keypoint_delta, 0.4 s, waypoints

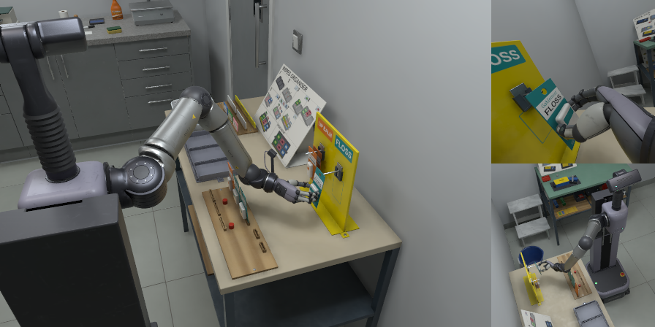R 196 770 958, 92 27 29, 30 0 -95, 35, tips 12 16 104, 19 63 105, 5 63 105, -8 36 47. Base. Camera 1744, -1 57 82, 100 1 0

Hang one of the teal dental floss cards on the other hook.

R532516510509472487500473515t502514498i499494499m500493499r500500500 B500500500
